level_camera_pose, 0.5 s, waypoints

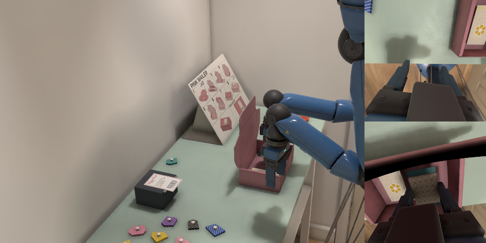R 295 900 1464, 1 100 0, 42 0 91, 57. L 258 832 1201, 0 100 0, 57 0 82, 69. Base. Camera 964, -3 45 89, 100 6 0
R574725616501600500542500591057 L564708550500600500557500582069 B500500500

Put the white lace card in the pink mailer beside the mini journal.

R574737616500600500542500591067 L565708550
